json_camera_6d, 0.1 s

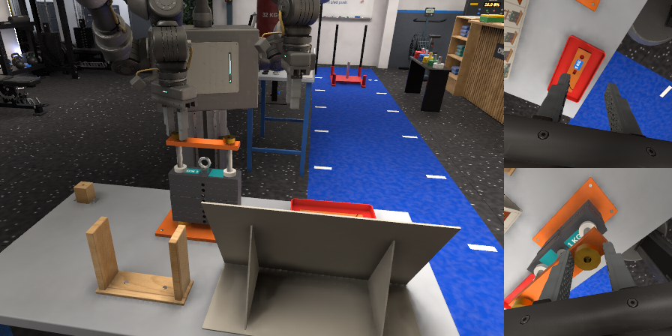R -185 -87 883, -1 90 44, -78 -28 56, 36. L 100 -166 882, -1 90 44, -10 -44 89, 43. Base. Camera 591, 1 -90 -44
{"right": {"position": [-0.185, -0.087, 0.883], "rotation": [-0.629, 0.331, -0.703, -0.777, -0.283, 0.562], "gripper": 0.036}, "left": {"position": [0.100, -0.166, 0.882], "rotation": [-0.995, 0.032, -0.092, -0.097, -0.437, 0.894], "gripper": 0.043}, "base": [0.000, 0.000, 0.000]}

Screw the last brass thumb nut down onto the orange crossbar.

{"right": {"position": [-0.185, -0.087, 0.883], "rotation": [-0.522, 0.365, -0.771, -0.853, -0.237, 0.466], "gripper": 0.020}, "left": {"position": [0.100, -0.166, 0.882], "rotation": [-0.995, 0.032, -0.092, -0.097, -0.437, 0.894], "gripper": 0.043}, "base": [0.000, 0.000, 0.000]}
